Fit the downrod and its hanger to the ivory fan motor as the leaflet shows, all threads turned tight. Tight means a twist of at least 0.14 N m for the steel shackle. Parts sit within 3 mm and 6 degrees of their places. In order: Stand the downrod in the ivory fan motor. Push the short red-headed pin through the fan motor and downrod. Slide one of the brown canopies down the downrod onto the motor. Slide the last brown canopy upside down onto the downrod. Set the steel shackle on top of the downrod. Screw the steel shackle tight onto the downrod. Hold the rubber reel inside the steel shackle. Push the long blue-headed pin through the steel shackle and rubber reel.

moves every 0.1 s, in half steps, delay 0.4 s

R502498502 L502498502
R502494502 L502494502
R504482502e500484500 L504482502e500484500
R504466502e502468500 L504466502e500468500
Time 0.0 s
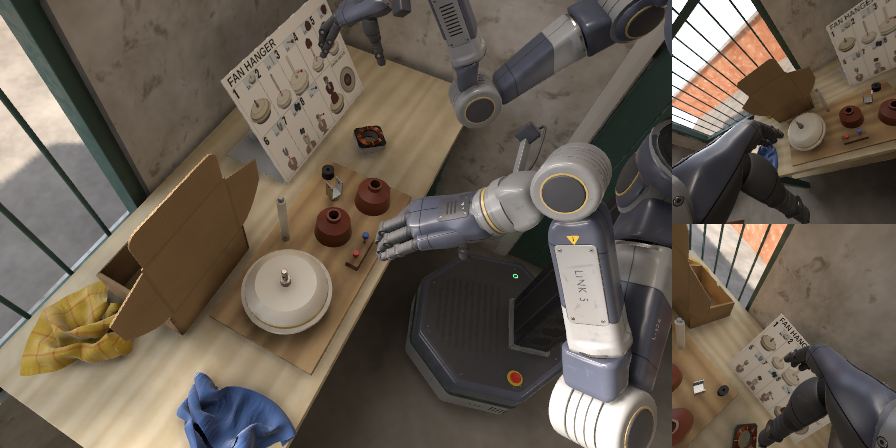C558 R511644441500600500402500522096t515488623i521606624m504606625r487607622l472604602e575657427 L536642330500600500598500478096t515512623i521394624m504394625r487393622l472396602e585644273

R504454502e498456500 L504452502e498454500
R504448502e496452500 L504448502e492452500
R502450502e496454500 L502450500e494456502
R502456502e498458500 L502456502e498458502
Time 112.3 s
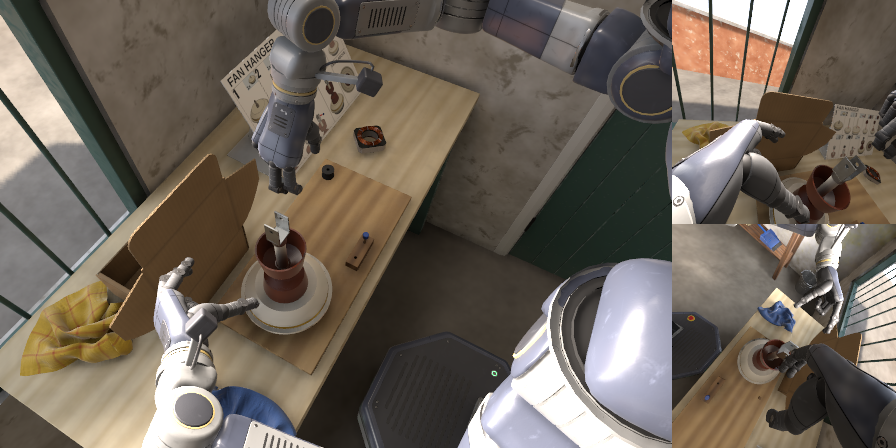C558 R491637363517594530453534418055t515512624i524582625m506581625r490540565l478540559e552597416 L460653318539557572588500453096t515512623i524395624m506394626r490460566l478461560e530653241

Rt500498501i499504501m500496499
Rt500490501i497512501m499482490
Rt500482500i494516500m499469472
Rt501480498i494518498m500469460
Ri495512497m501482463
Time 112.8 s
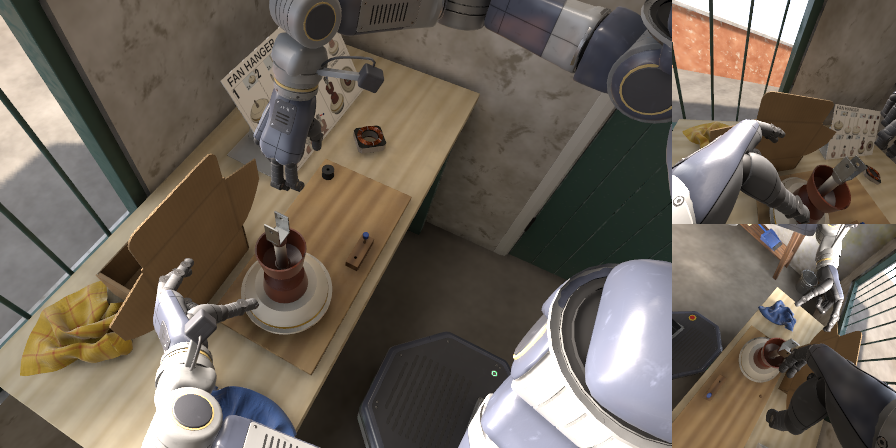C558 R491637364517594530453534418055t515512624i524582625m506581625r490540566l478540559e552596416 L460653317539557572588500453096t515512623i524395624m506394626r490460566l478461560e531653241

Rm501494482
Rm501498493
Rm500500496
Rm500500496
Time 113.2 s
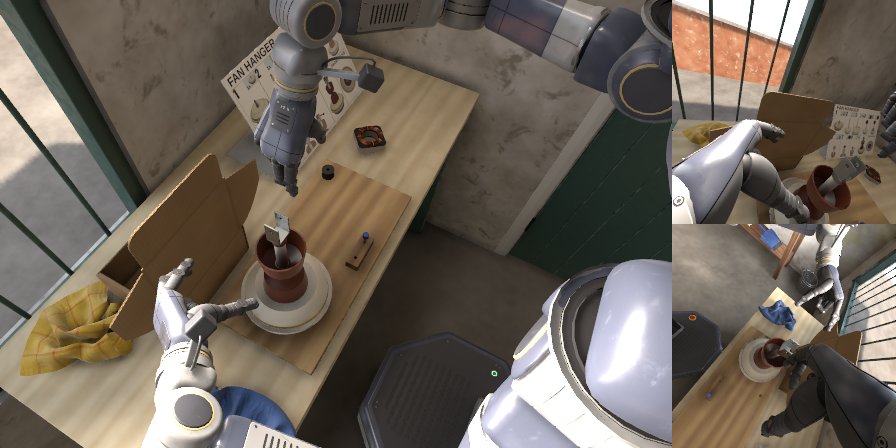C558 R491637364517594530453534418065t515494625i518599626m505550597r490540566l478540559e552596416 L460653317539557572588500453096t515512623i524395624m506394626r490460566l478461560e531653241

Li498500500m500507500
Li495500500m499531495
Li493500500m499555474
Li493500500m500550456
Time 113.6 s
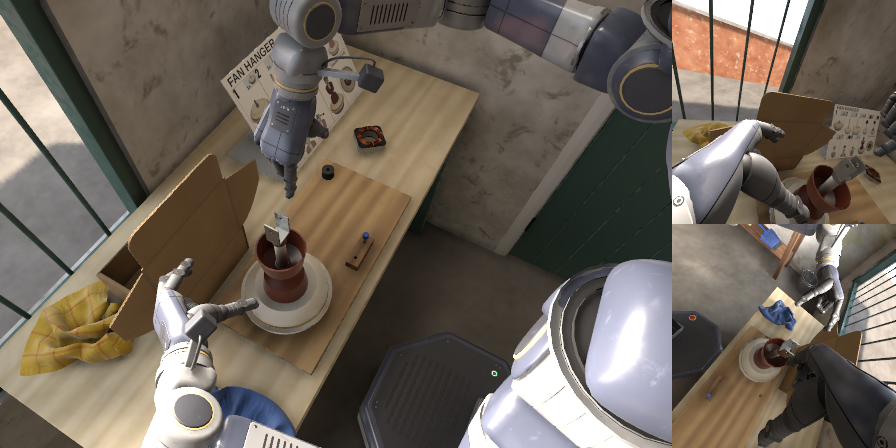C558 R491637364517594530453534418069t516488623i515601625m506544576r490540566l478540559e552596416 L460653317539557572588500453096t515512623i524395624m506394626r490460566l478461560e531653241

Lm503529460
hold
Lm500502493
Lm500500494
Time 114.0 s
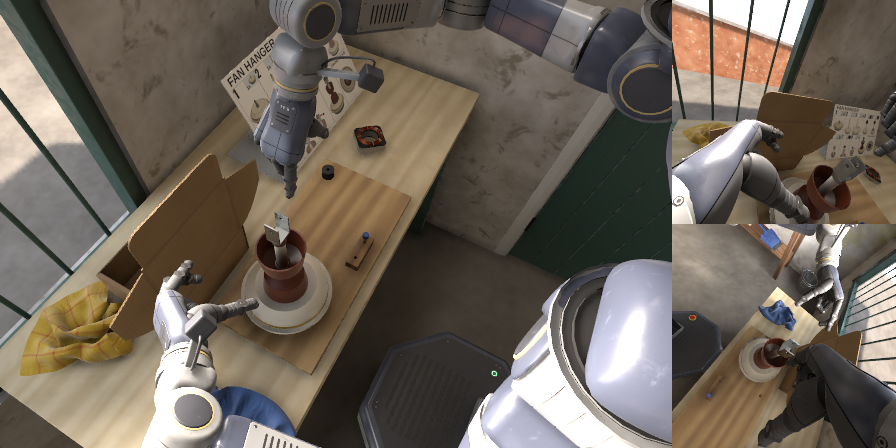C558 R491637364517594530453534418069t516488623i515601625m506544574r490540566l478540559e552596416 L460653317539557572588500453086t515512623i519394624m504428619r490460566l478461560e531653241

hold
R506502508498502501500t499510501i499494500
R508510526497508502500t499515501i499489500
R513518550496512505500t500514501
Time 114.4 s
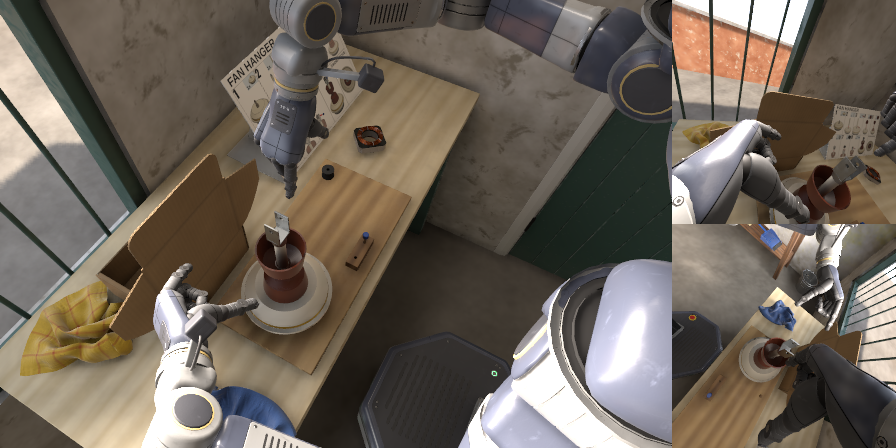C558 R491637364517594530453534418069t516488623i515601625m506544574r490540566l478540559e552596416 L460653317539557572588500453071t515512623i515395624m506457579r490460566l478461560e531653241

R516524569494516509500t500511500
R519532584492522510500t500512500i500493499e569532543
R519542594491524508500t500502500i501498500e579536540
R520550598491526508500t500508500i501490500m500500498r500500499l501500499e583544532
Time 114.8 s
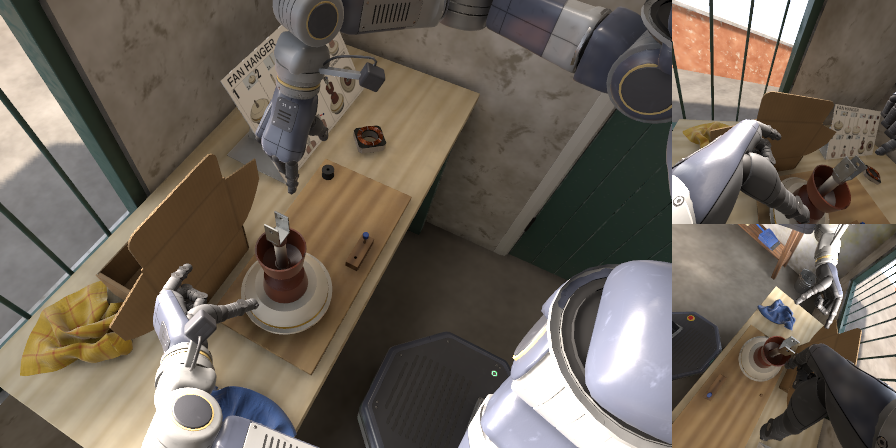C558 R491638366517594528451533419057t515497625i515594627m506544574r490540566l478540559e554597418 L460653317539557572588500453072t515512623i515395624m506456574r490460566l478461560e531653241

R520560596491526511500t500503500i500495500m500499500r500500501l501500500e583554521
R517568588491524511500t500503500i500495500e576554511
R514576583492524510500t500502500i500496500m500500501r500501500
R512582577494524509500t501511499i501487499m500500498r500500498l500500499
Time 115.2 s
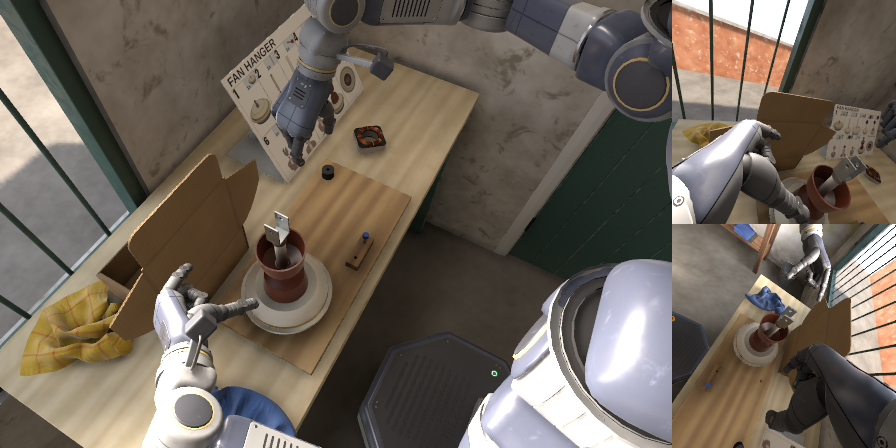C558 R495647386515597519435524428040t515510625i515586625m506544574r490540566l478540559e574607429 L460653318539557572588500453072t515512623i515395624m506456574r490460566l478461560e530653241

R510588566494522509500t500500499i500499500m500501500r500500499l500499500
R508592560494520509500t500498500i500504500r500500501e535548480
R508596558494518509500m500500501r500500501l500500501e527544479
R507598556496518508500e519544475
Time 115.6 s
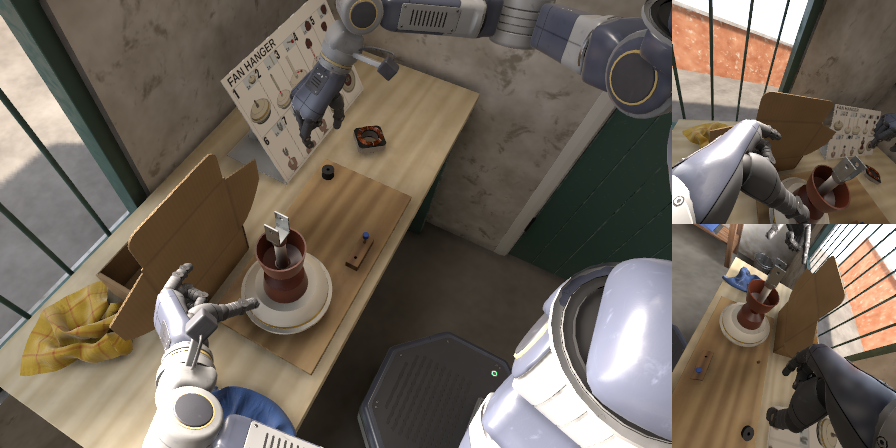C558 R498661403510599511422515439033t515514625i515580625m506543574r490540566l479540559e586616430 L460653318539557572588500453072t515512623i515395624m506456574r490460566l478461560e531653241

R508596553496518508500t500499500e509542472
R506590547495516506500e501536473
R505584535496512505500e492532474
R503574522498508504500e487524478
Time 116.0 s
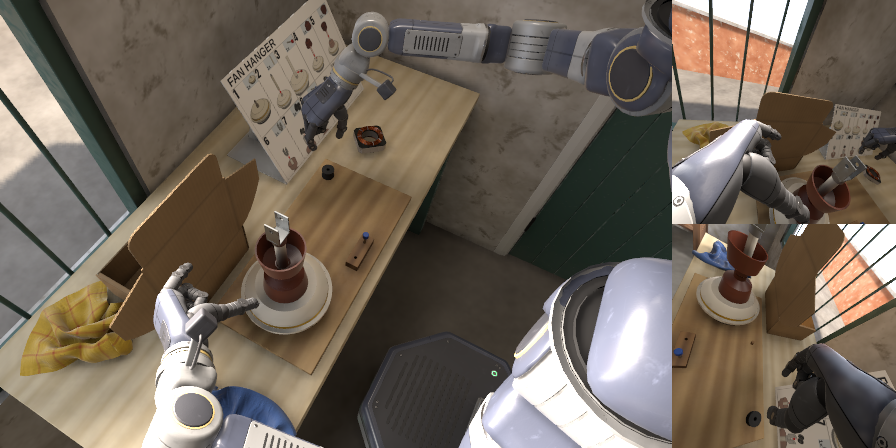C558 R499681417505600505413507451032t515515624i515579625m506544574r490540566l479539559e595627426 L460653318539557572588500453072t515512623i515395624m506456574r490460566l478461560e531653241

R502556510
R503538501501502502500
R502516499
hold
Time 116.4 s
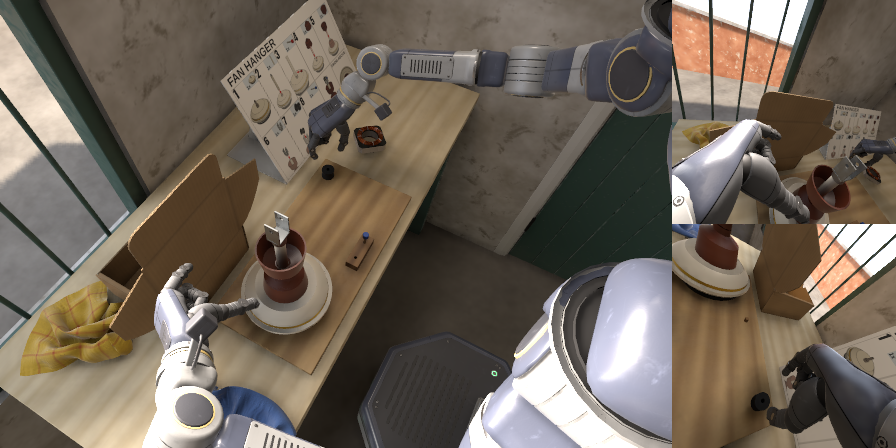C558 R500702428501600500408501462032t515514624i515579625m506543574r490540566l479539560e595636420 L460653318539557572588500453072t515512623i515395624m506456574r490460566l478461560e530653241

hold
hold
hold
hold
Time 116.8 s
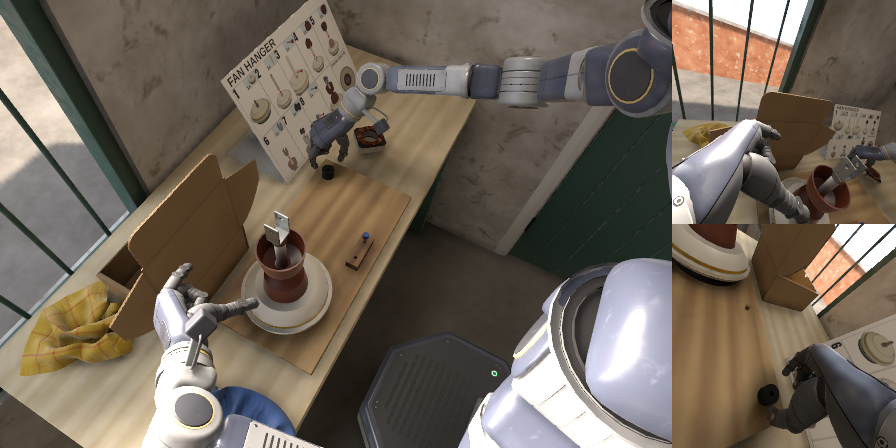C558 R500711429500600500407500464032t515514624i515579625m506543574r490540566l479539560e593639417 L460653318539557572588500453072t515512623i515395624m506456574r490460566l478461560e530653241

R499498498
hold
hold
hold
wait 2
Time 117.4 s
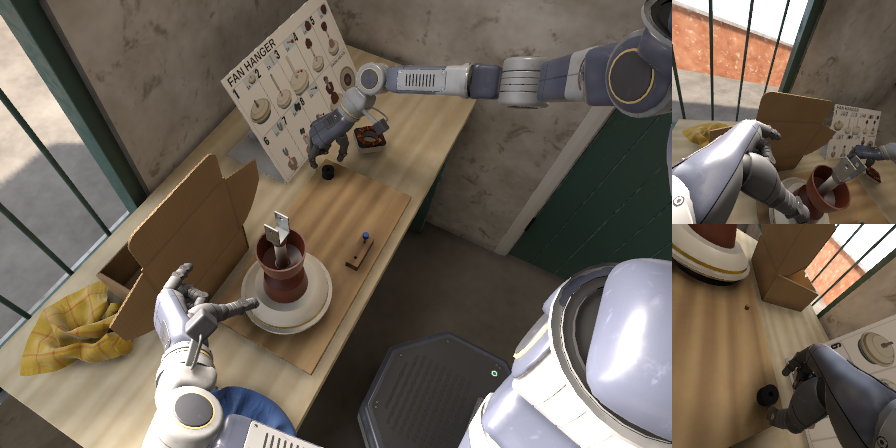C558 R500711429500600500407500464032t515514624i515579625m506543574r490540566l479539560e593639417 L460653318539557572588500453072t515512623i515395624m506456574r490460566l478461560e530653241

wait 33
Rt500504500i500497500
R502500499t500505500i500495500
R504512499t500505500
R504526499t500504500i500495500
R503532498t500504500i500496500
R502530499t500504500i500496500
R503526501t500504500i500496500
R503522498t500504500i500496500
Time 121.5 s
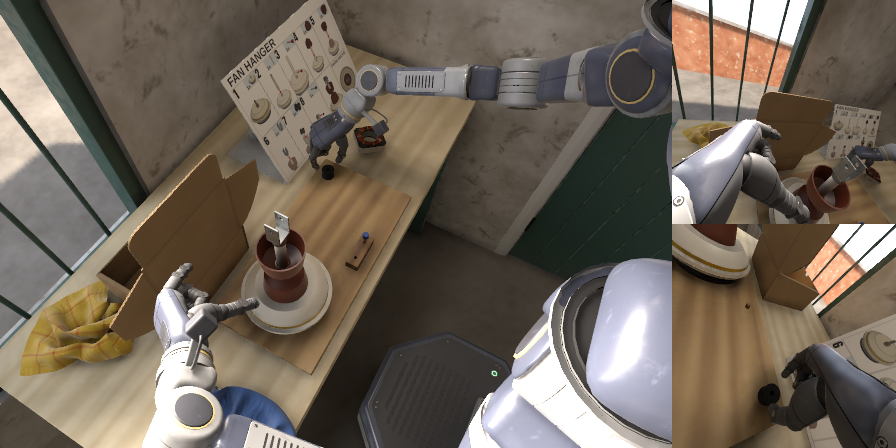C558 R500713429500600500407500464026t515519624i515575625m506543574r490540566l479539560e593639416 L460653318539557572588500453072t515512623i515395624m506456574r490460566l478461560e530653241

R503512498t500504500i500496500
R502504499500498500500t500505500i500496500
Rt500505500i500496500
R500498500500500500500t500505500i500495500
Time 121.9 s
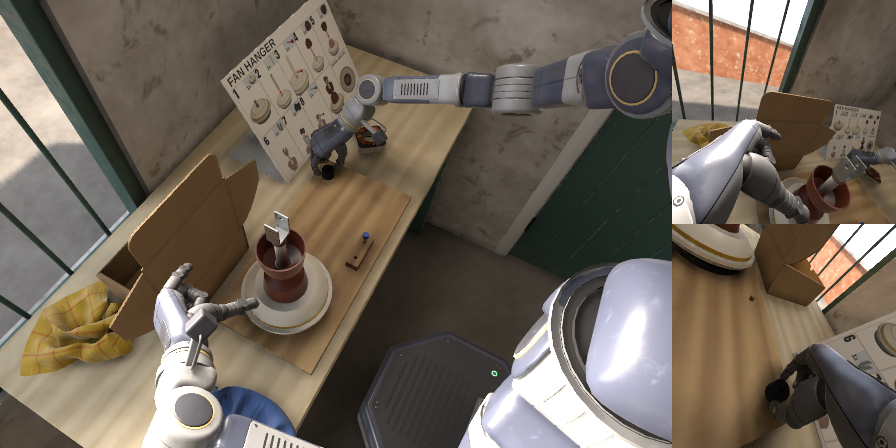C558 R500720429500600500407500464018t515524625i516570625m506543574r490540566l479539560e589641414 L460653318539557572588500453072t515512623i515395624m506456574r490460566l478461560e530653241

Rt500501500i500499500
Rt500506498i500495498m500500499r500500499l500500499
Rt501511497i501490497m500500497r500500497l500500497
Rt501513496i502488496l501500497
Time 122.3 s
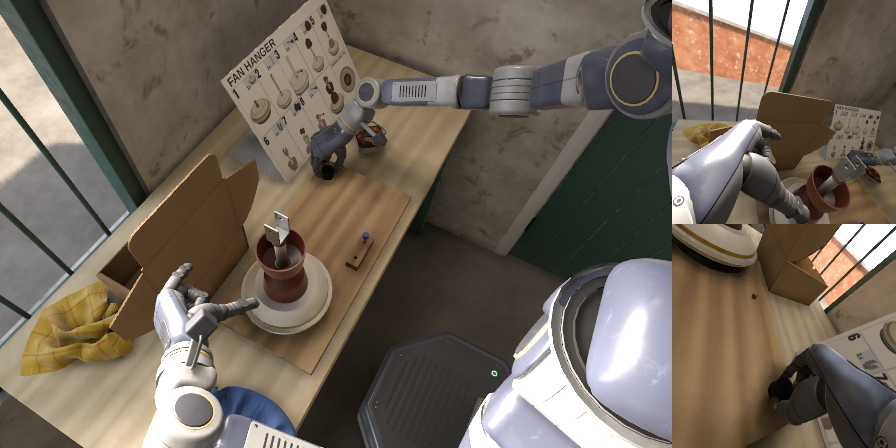C558 R500721429500600500407500463012t515528625i516566626m506543574r490540566l479539560e589641413 L460653318539557572588500453072t515512623i515395624m506456574r490460566l478461560e530653241

Rm500500497r500500497
Ri501488497m500500497r500500497l501501498
Rm500500497l501500498
Rm500500497r500500497l500500498
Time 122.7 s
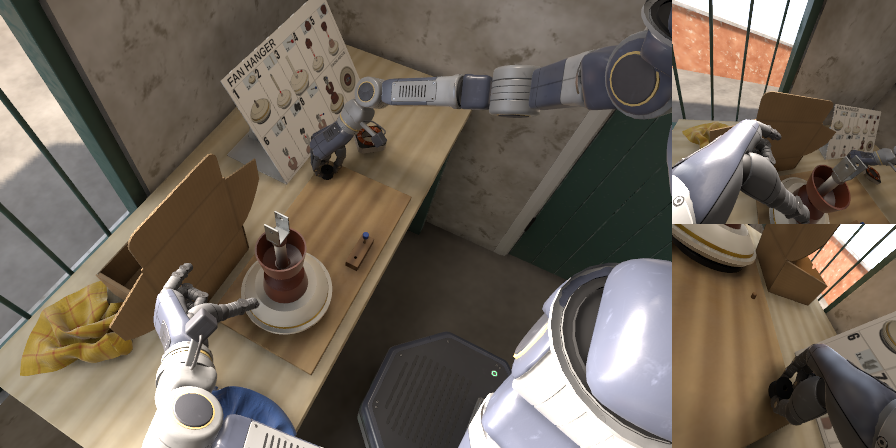C558 R500721429500600500407500463010t515529624i516565625m506543572r490540564l478539558e588641413 L460653318539557572588500453072t515512623i515395624m506456574r490460566l478461560e530653241

Ri502487496m500500497r500500497l500500498
hold
Rt500511497m500500497r500501498l500501498
hold
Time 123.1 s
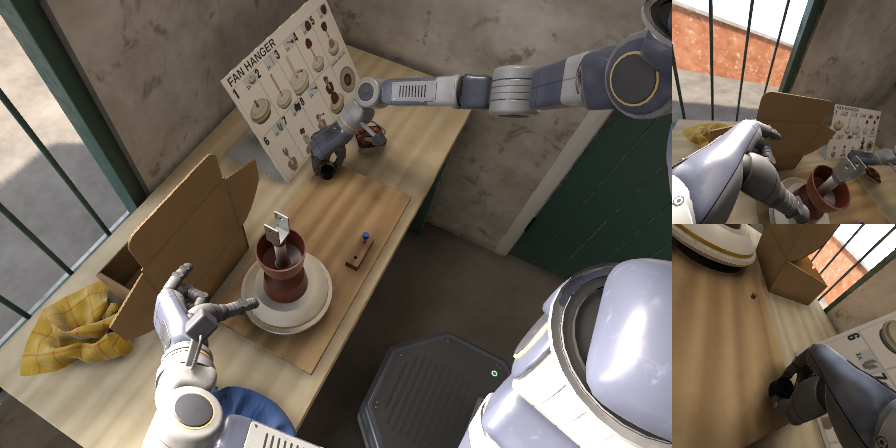C558 R500721429500600500407500463009t516530624i515565625m506544568r490540561l479540555e589641413 L460653318539557572588500453072t515512623i515395624m506456574r490460566l478461560e530653241

hold
Rm500501498r499501498l500501499
R503486498 Lt500492501i500514502
R504464499499498503500 Lt500489501i500518502
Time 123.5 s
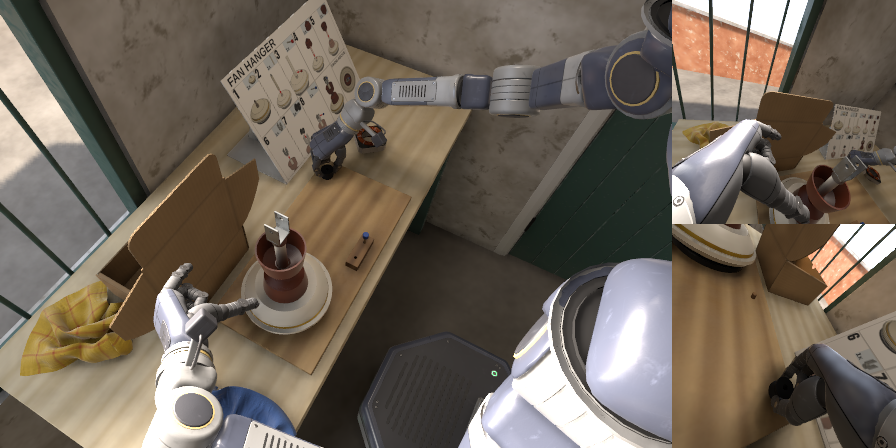C558 R500721429500600500407500463009t515530624i516564625m506544565r490541558l479541552e589641413 L460653318539557572588500453072t515512623i515395624m506456574r490460566l478461560e530653241

R503442498496496505500r500502499e524488517 Lt500487501i500515501
R503422493493496507500e529484521 Lt500488500i500511500
R505408482489494512500e536492514 L507492507503502498500t500488500i500504500
R506402467485490520500e541502503 L516482520508504494500t500489500i500504500
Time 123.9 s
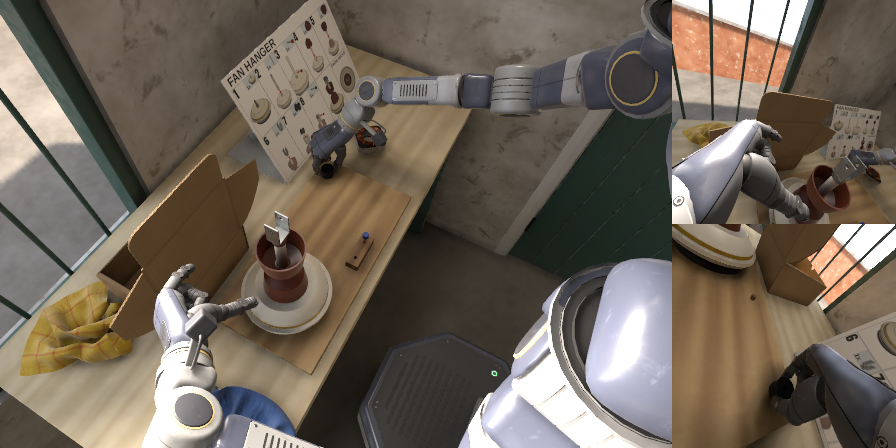C558 R500719429500600500407500463010t515530624i516564625m506545563r490541556l478541551e589641414 L460653318539557572588500453063t515507624i515403625m506456574r490460566l478461560e530653241

R507402451481488525500e541510493 L524470532514504493500t500495500i500504500
R508404441478486528500e535514488 L529462538519504489500t500496500
R508408438478484528500e527518483 L532460543520506486500i500503500
R507408437478484528500e521518481 L532460546518506487500t501491499i501509499m500500498r500500498l501500498
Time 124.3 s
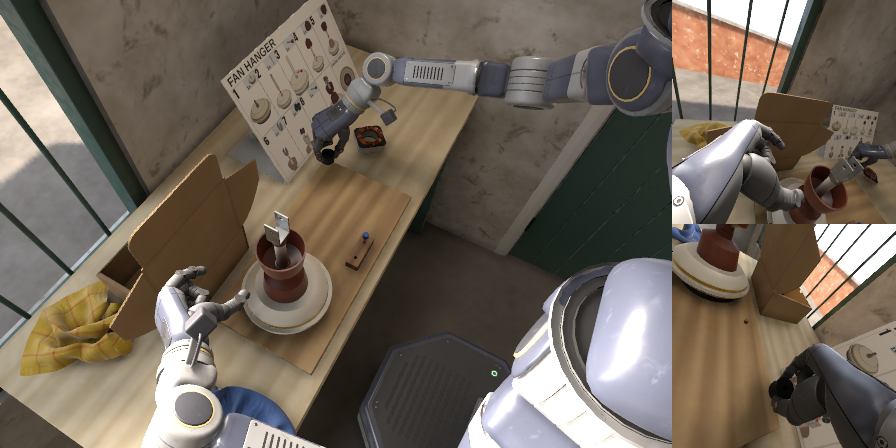C558 R500699425490599492410487459010t515530624i516564625m506545563r490543556l478542551e599639417 L461651320541554573587500451039t515490624i515416626m506456574r490460566l478461560e530653242

R507410437476484529500e517518479 L531460544519506489500t500499500i500502500m500501500r500499500l501500500
R507410437476484529500e511518478 L531460544521506488500i500498500m500500501r500500501
R507410437476484529500e505518479 L532460543521506488500m500500501r500500501l500500501
R507410437476484529500e501516480 L532460543519506489500
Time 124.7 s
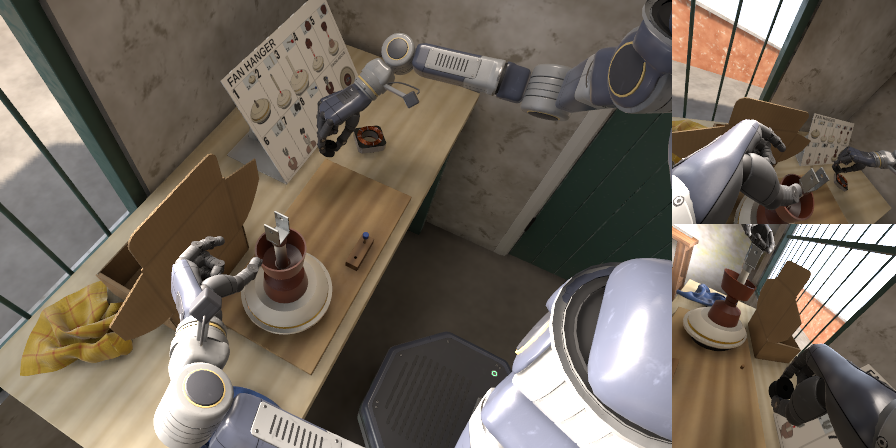C558 R501678411471592474420462453010t515530624i516564625m506545563r490543556l478542551e607643413 L468642329548540578585499448031t515485624i515422625m506456574r490460566l479461559e530654245

R506410435478484528500e495516479 L534462545518506487500
R504410436478486528500e492516479 L536468548516504489500
R500414434476486529500e486516480 L538476551514504493500
R495420430477484530500e476514480 L539484553511504495500
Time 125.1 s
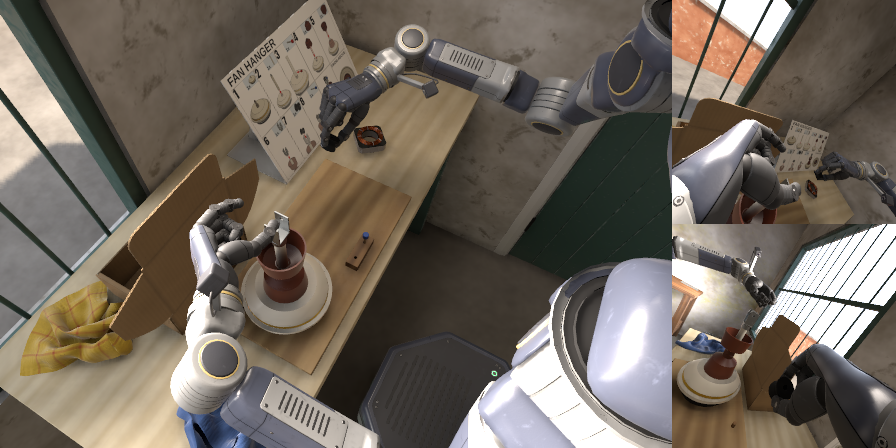C558 R502660398458580457435441453010t515530624i516564625m506545563r490543556l478542551e609646409 L474634338554525580583500444032t515486624i515421625m506456574r490460566l479461560e530655247

R485432430481484528500e469512483 L539494549
R478448433482488523500e465508485 L532500539502500499500
R477462443484490519500e468506488 L522500524
R481474455489492515500e473504492 L511500509
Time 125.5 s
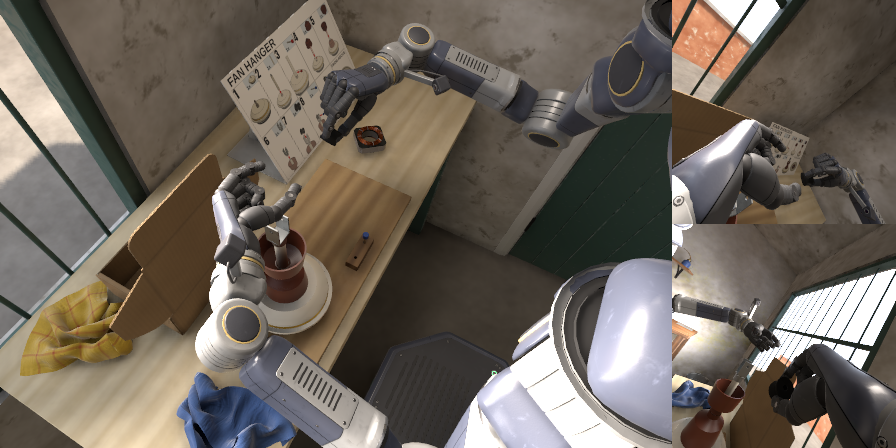C558 R501640383448561440455421458010t515530624i516564625m506545563r490543556l478542551e608650405 L482627350559512580581500441033t515486624i515420625m506456574r490460566l479461560e530656251

R487484470492496510500
R495492486
R501498497
hold
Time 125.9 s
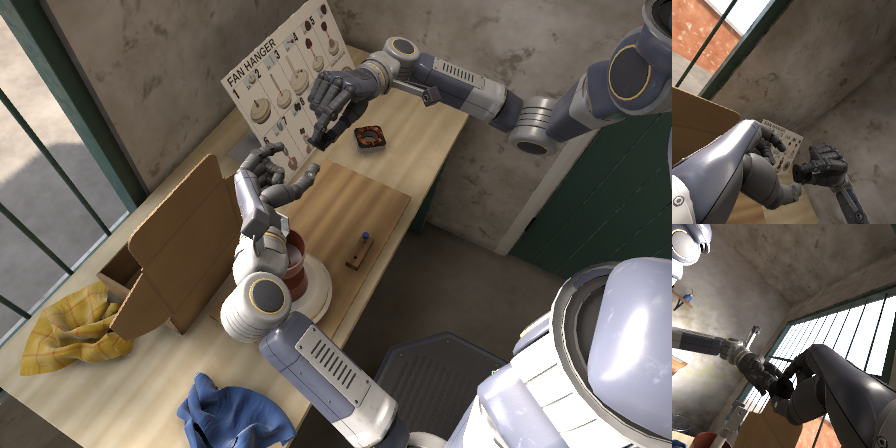C558 R496628369446543428474410466010t515530624i516564625m506545563r490543556l478542551e599652401 L487627357559510580580500440033t515486624i515420625m506456574r490460566l479461560e532658254

hold
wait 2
R503500498 L501500497
hold
hold
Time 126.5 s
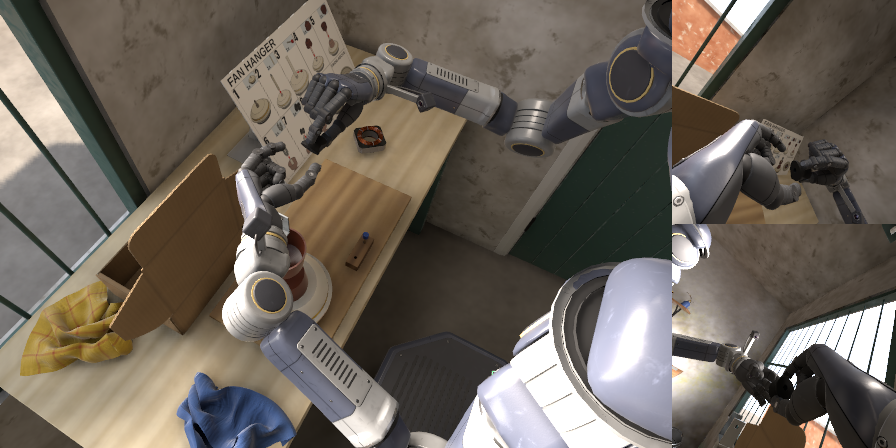C558 R495627367445541427476409467010t515530624i516564625m506545563r490543556l478542551e598652401 L487627357559510580580500441033t515486624i515420625m506456574r490460566l479461560e532658254

R502500499
hold
Lt500495500i500504500
Lt500494500i500505500
L503498501t500494500i500505500
L510500510502500499500t500496500i500505500
L519500521505500497500t500496500i500505500
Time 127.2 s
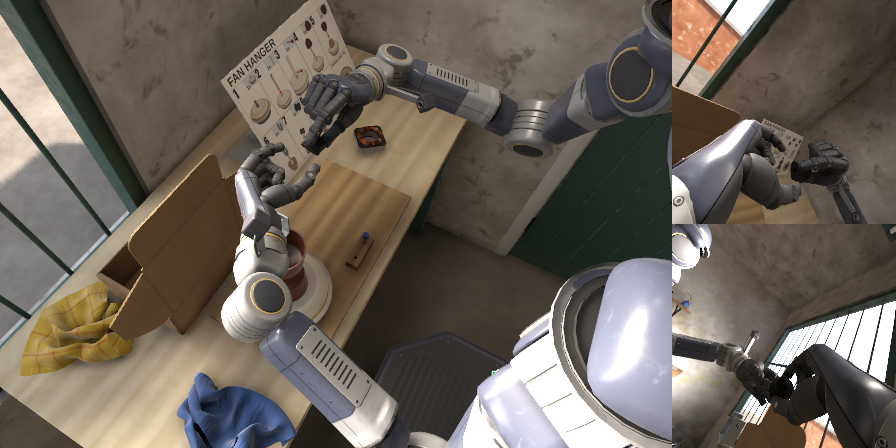C558 R495627367445541427476409467010t515530624i516564625m506545563r490543556l478542551e598652401 L487627357559510580580500441032t515485624i515421625m506456574r490460566l479461560e532658254

L524500524t500496500i500505500
L523500526503498498500t500496500i500505500
L520502522t500496500i500505500
L517502517t500495500i500505500
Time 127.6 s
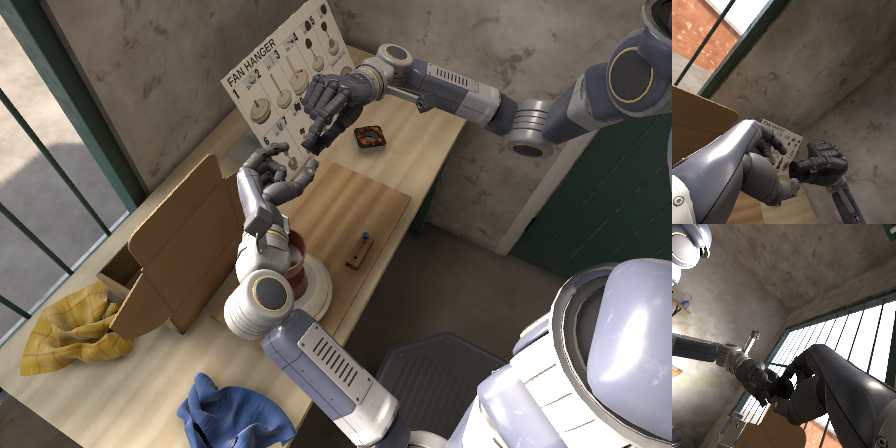C558 R495627367445541427476409467010t515530624i516564625m506545563r490543556l478542551e598652401 L488627359559509580580500440023t515479625i515427625m506456574r490460566l479461560e532658255

L511500509t500495500i500505500
Lt500495500i500505500
L503498501t500498499i500502499
Rt502512497 Lt500494498i500506498m500500499r500500499l500500499
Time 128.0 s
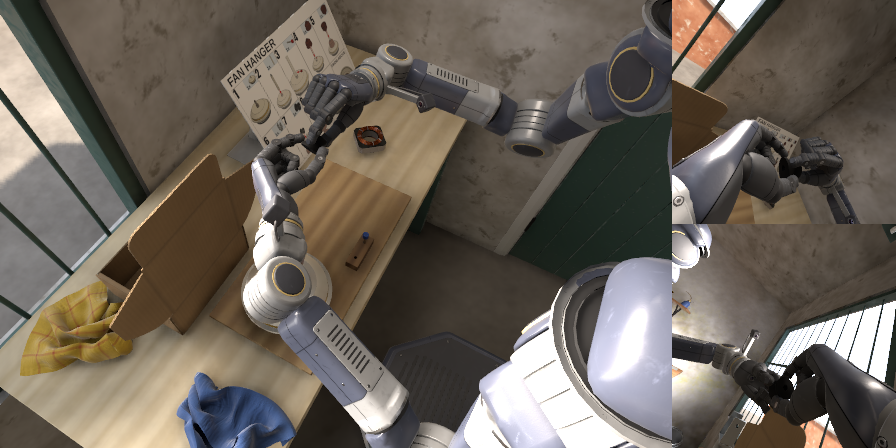C558 R495627367445541427476409467010t515530624i516564625m506545563r490543556l478542551e599652401 L493627364559506581581500441015t515475625i516433625m506456574r490460566l479461560e534659257

Lt501493498i501507498m500500497r500500497l500500497
Lt501492498
Lm500500497r500500497l501500497
Lm500500497r500500497l501499498
Lm500500497r500499498l500499498
